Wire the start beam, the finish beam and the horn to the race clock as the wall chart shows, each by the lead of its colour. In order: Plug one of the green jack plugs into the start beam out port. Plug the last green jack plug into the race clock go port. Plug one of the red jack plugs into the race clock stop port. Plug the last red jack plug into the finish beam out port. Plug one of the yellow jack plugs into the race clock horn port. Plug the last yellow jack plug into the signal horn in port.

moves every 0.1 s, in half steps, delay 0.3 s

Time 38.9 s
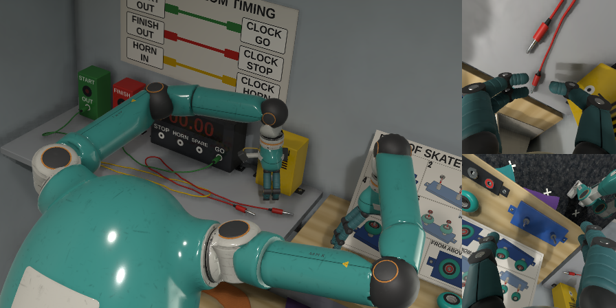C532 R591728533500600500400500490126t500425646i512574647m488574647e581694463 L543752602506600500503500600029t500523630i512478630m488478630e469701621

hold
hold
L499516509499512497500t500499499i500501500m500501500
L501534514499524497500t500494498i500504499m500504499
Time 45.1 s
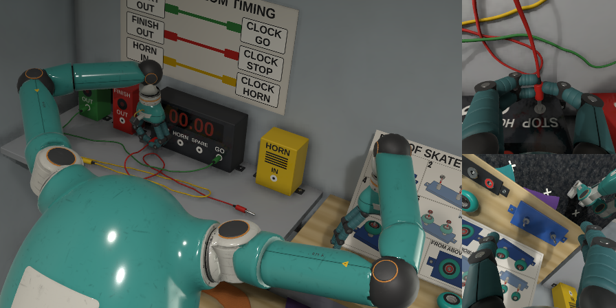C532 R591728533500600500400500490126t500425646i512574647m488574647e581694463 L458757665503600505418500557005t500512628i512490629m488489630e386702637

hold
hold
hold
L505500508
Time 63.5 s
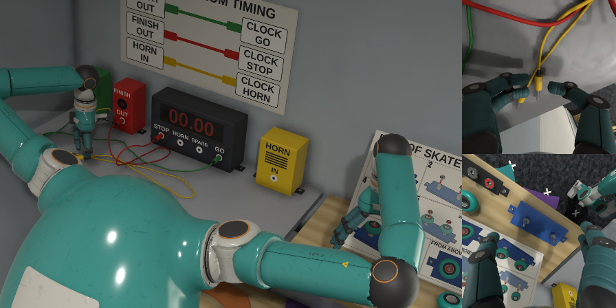C532 R591728533500600500400500490126t500425646i512574647m488574647e581694463 L412760650494600498537500407025t500521629i512479630m488479630e353696610

L503510499t500504502m500497503
Li500498502m500497504
Li500497502m500496504
Lt500501502m500496505
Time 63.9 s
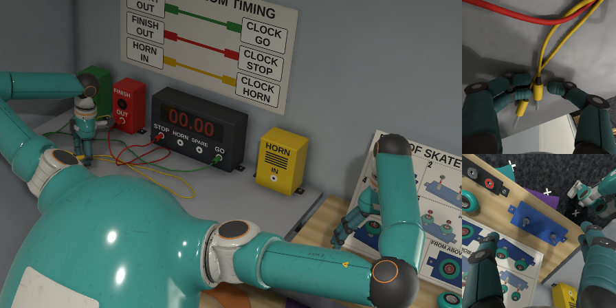C532 R591728532500600500400500490126t500425646i512574647m488574647e581694463 L412765650494600498538501407021t500520628i512482629m488482628e354696611

L500510500t500496502i500502502m500500504
Lt500495501i500503501m500502503
Li500504501m500503502
Lt500497500i500504501m500498502
Lt500497501i500504501
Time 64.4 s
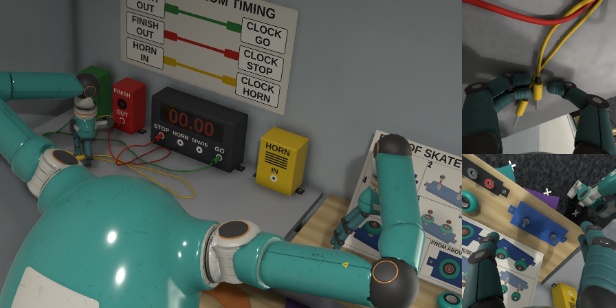C532 R591728532500600500400500490126t500425646i512574647m488574647e581694463 L412765650494600499538501407019t500519629i512482630m488482629e354696611

Li500504501
Lt500497500i500504500
Lt500502500i500504500
Li500505500
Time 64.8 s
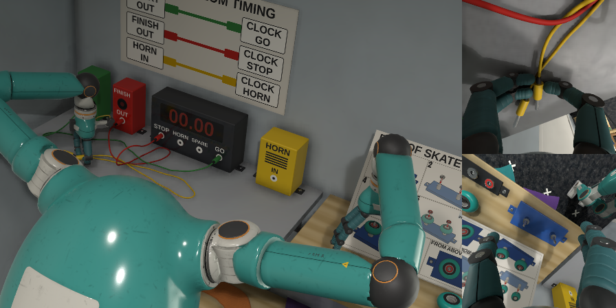C532 R591728532500600500400500490126t500425646i512574647m488574647e581694463 L412765650494600499538501407012t500514629i512487630m488483628e354696611

hold
Li500504501
Li500504501
Li500504501
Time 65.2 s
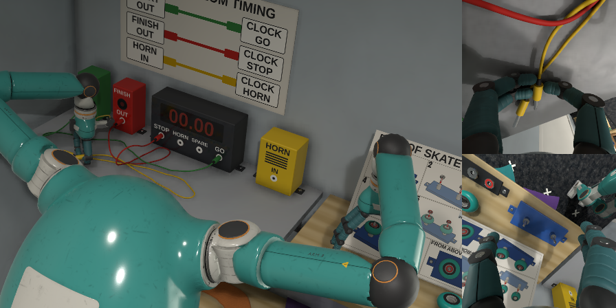C532 R591728533500600500400500490126t500425646i512574647m488574647e581694463 L412765651494600499538501408011t500514629i512489630m488484628e354696611

Li500504501
L502510497t500494497i500504498m500502500
Lt500488493i500509495m500507498
Lt500483489i500514492m500512495
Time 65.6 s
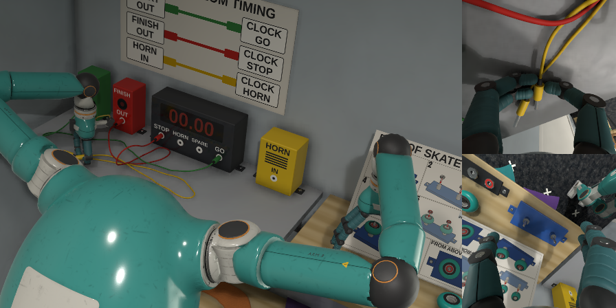C532 R591728533500600500400500490126t500425646i512574647m488574647e581694463 L412765651494600499538501408011t500515629i512490630m488484628e353696611

Lt500485491m500511496
hold
hold
L501496498
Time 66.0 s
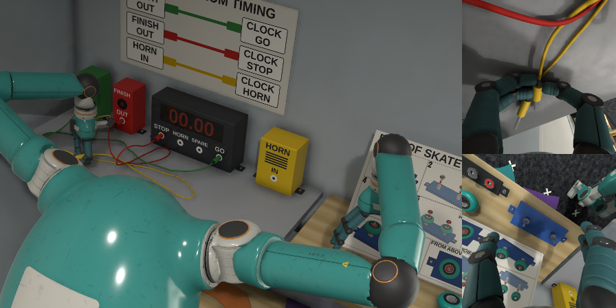C532 R591728533500600500400500490126t500425646i512574647m488574647e581694463 L412765651494600499538501407006t500511627i512491629m488486627e354696611

L502482497497504501500
L507458497500518500500
L511442497500534500500t500485491i500514492m500512495
L516442496500546500500
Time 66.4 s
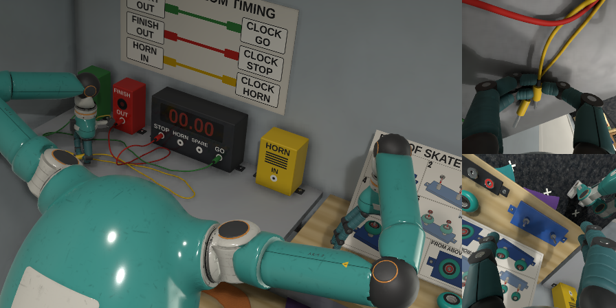C532 R591728533500600500400500490126t500425646i512574647m488574647e581694463 L412764650494600498537500407006t500511627i512491629m488486628e354696611

L521448496500556500500
L527462493499560502500
L535472493499560502500
L543486491500560500500
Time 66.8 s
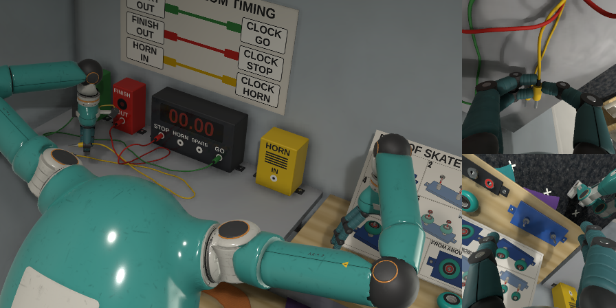C532 R591728533500600500400500490126t500425646i512574647m488574647e581694463 L415753650494600500511500401005t500511628i512491630m488486629e354696611

L548494489500560500500
L551500488500560500500e530506532
L553500489500558500500e531502530
L553500489500558500500
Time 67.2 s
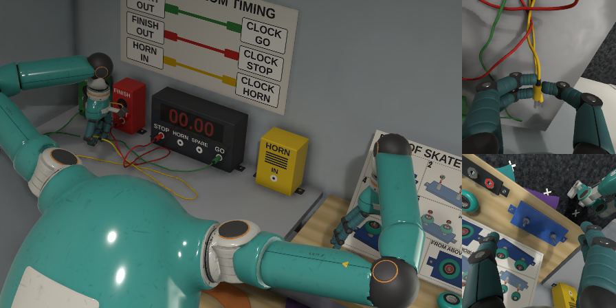C532 R591728533500600500400500490126t500425646i512574647m488574647e581694463 L423748648494600502465500406005t500511628i512491630m488486629e358697616

L553500489500560500500
L553500489500560500500
L553502489500560500500
L553502489500560500500
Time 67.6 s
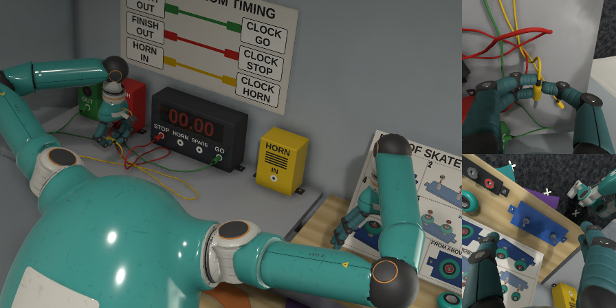C532 R591728533500600500400500490126t500425646i512574647m488574647e581695463 L434748646495600505428500431005t500511628i512491630m488486629e364698623

L553500489500560500500
L553500489500558500500
L550500490500558500500
L547506491500560500500
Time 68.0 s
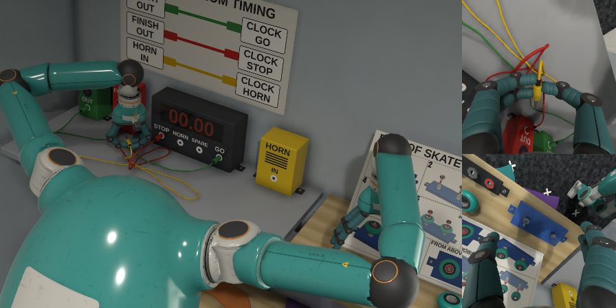C532 R591728533500600500400500490126t500425646i512574647m488574647e581695463 L446748643498600506405500470005t500511628i512491630m488486629e373700630

L544512496501560498500e532508517
L541524501501560498500e529512515
L535534507500558500500e527516514
L535536516500552500500
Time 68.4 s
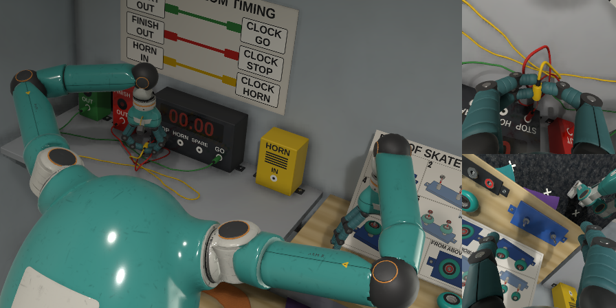C532 R591728533500600500400500490126t500425646i512574647m488574647e581695463 L457749642501600506401500514005t500511628i512491630m488486629e382702635

L532530524500544500500
L523518523500526500500
L514506520
L507500511
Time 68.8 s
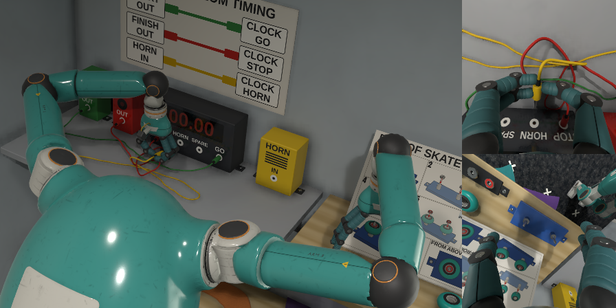C532 R591728533500600500400500490126t500425646i512574647m488574647e581695463 L465755644503600505415500553005t500511628i512491630m488486629e388706638

hold
hold
hold
L506500513508490495500
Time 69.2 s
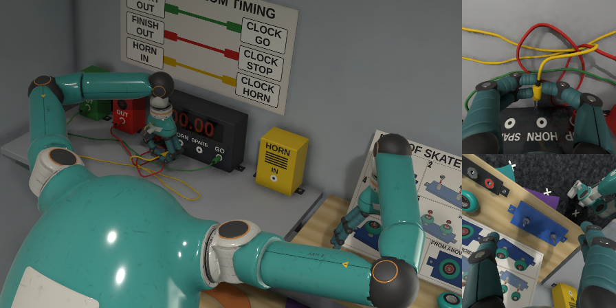C532 R591728533500600500400500490126t500425646i512574647m488574647e581695463 L468757647504600505419500559005t500511628i512491630m488486629e392708640

L513500529515482490500
L516500535518480490500
L517502534517482491500
L518502529511488493500
L512500523
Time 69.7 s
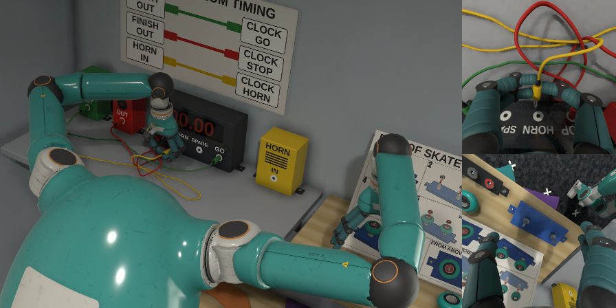C532 R591728533500600500400500490126t500425646i512574647m488574647e581695463 L469757651507599512415500552005t500511628i512491630m488486629e391708640

L510500518
L510500515
L507500509
hold
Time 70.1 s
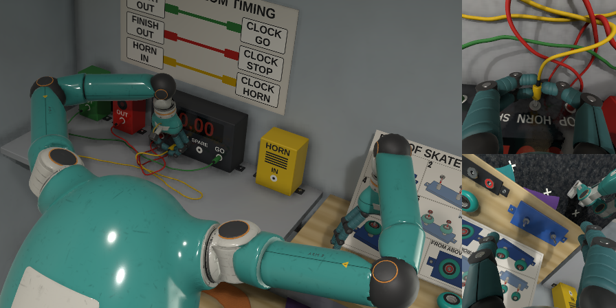C532 R591728533500600500400500490126t500425646i512574647m488574647e581695463 L473757657510598519411500546005t500511628i512491630m488485629e393709640

hold
L504500509
L509500517
L511500521
L512500519
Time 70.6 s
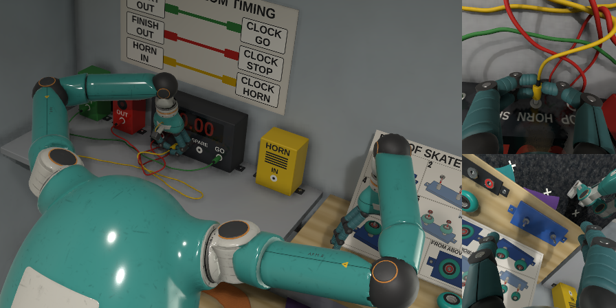C532 R590728533500600500400500490126t500425646i512574647m488574647e581695463 L473757659510598519411500546005t500511628i512491630m488486629e394709641

L513498522
L513498524
L510500518
hold
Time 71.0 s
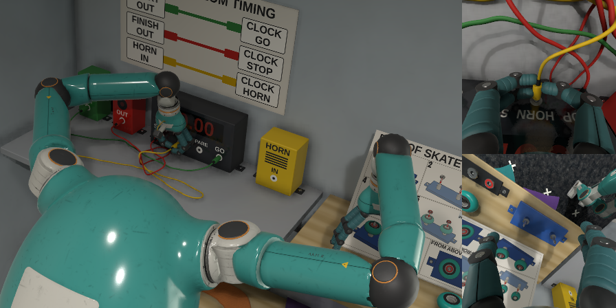C532 R590728532500600500400500490126t500425646i512574647m488574647e581695463 L475757661510598519411500546005t500511628i512491630m488486629e396710641

hold
hold
L502498501
L498498496
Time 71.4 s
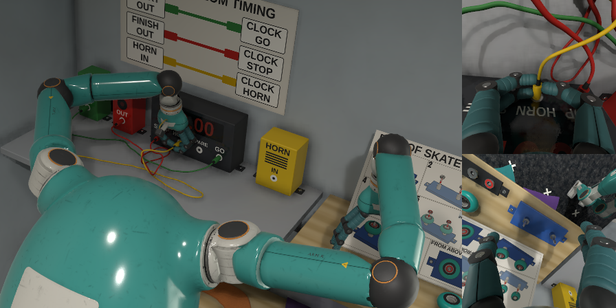C532 R590728532500600500400500490126t500425646i512574647m488574647e581695463 L476757663510598519411500546005t500511628i512491630m488486629e397710642

L499500495
hold
L498498496
hold
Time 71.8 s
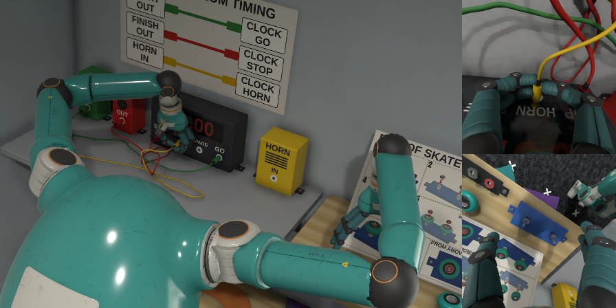C532 R591728533500600500400500490126t500425646i512574647m488574647e581695463 L476757663510598520411500546005t500511628i512491630m488486629e397710641

Lt500485490i500515492
L499500497t500491494i500509495m500508496
L501500498t500503500i500497499m500499499
L499498497t500511501i500488500m500493501
L498496496t500512501i500487500m500492501
L496488495t500511502i500489501m500493502
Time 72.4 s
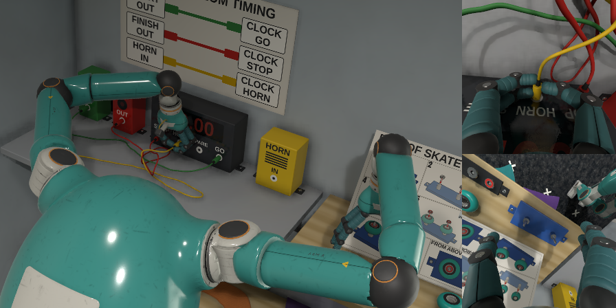C532 R591728533500600500400500490126t500425646i512574647m488574647e581695463 L476757663510598519411500546006t500511628i512491630m488486629e397710641

L493478489t500504501i500495501m500497501
L485462475500498500500e486474492
L475450460499492502500
L453452446497482501500
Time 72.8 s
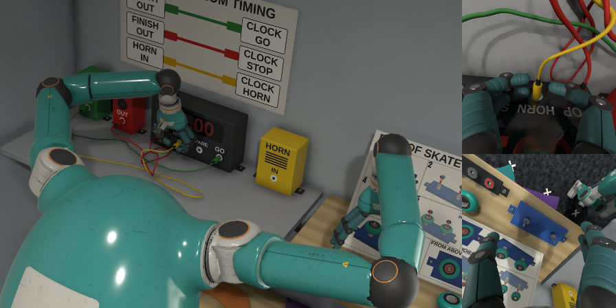C532 R591728533500600500400500490126t500425646i512574647m488574647e581695463 L475755662510598519411500546028t500524630i512478630m488478631e396709641

L433464444496470500500
L420480471495456501500
L416494501493448503500
L415502517492444502500
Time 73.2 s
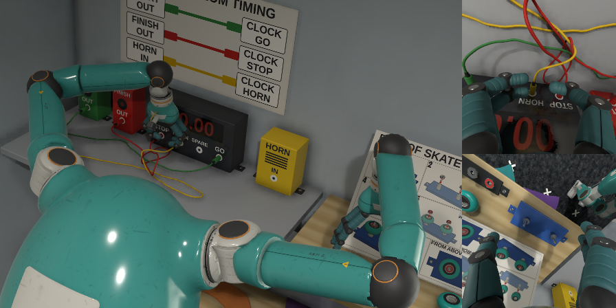C532 R591728533500600500400500490126t500425646i512574647m488574647e581694463 L467746652508598519407500537029t500524630i512478631m488478631e391704639

L415502522493444500500
L415502522493444500500
L417502523494444499500
L418502521494446499500
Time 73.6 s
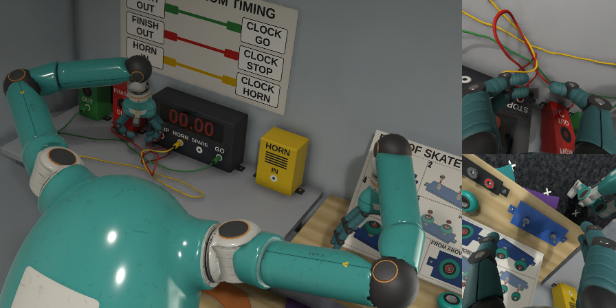C532 R591728533500600500400500490126t500425646i512574647m488574647e581694463 L449744652500599517400500499029t500524630i512478631m488478631e378701633

L418504521494446499500
L418508521495444497500
L422514521497444498500
L430528519495446497500
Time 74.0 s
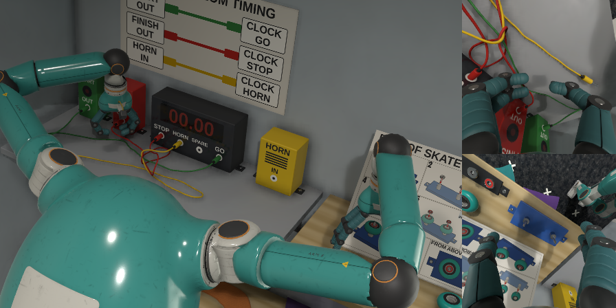C532 R591728533500600500400500490126t500425646i512574647m488574647e581694463 L431745657495599511409500459029t500524630i512478631m488478631e366699625

L444542516495450497500
L461540512498460496500
L477532507499474497500
L489516503500488500500
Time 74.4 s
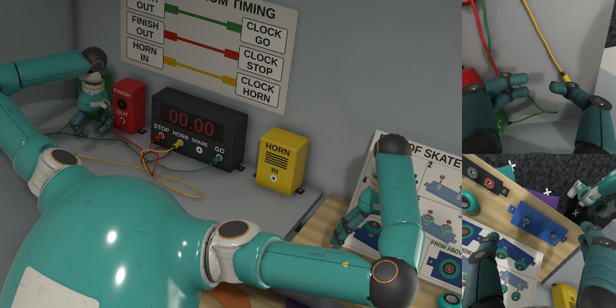C532 R591728533500600500400500490126t500425646i512574647m488574647e581694463 L415749661494600505434500425029t500524630i512478631m488478631e358697616

hold
hold
hold
L493500491500490500500
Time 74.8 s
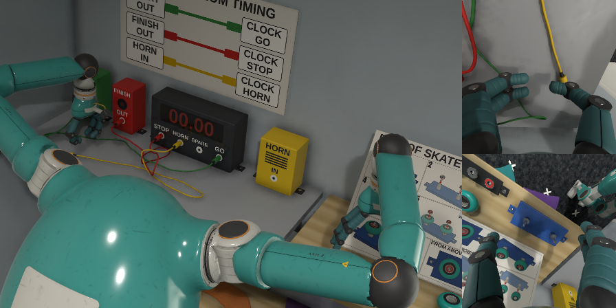C532 R591728533500600500400500490126t500425646i512574647m488574647e581694463 L410755662495600503447500415029t500524630i512478631m488478631e355697613

L485500482500476500500
L473500468501460498500
L466502459501448498500
L468502464500454500500e479492464
L478500475500470500500e485498475
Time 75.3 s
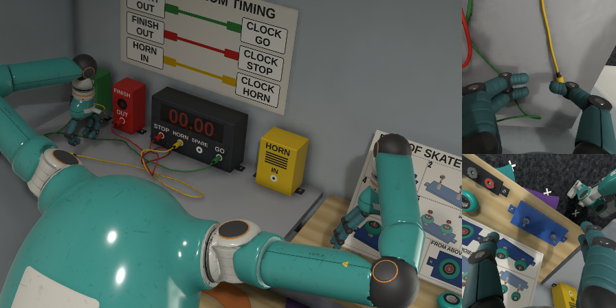C532 R591728533500600500400500490126t500425646i512574647m488574647e581694463 L409755660494600503454500411029t500524630i512478631m488478631e354696611

L490500489500486500500e494496487
hold
L500500500
hold
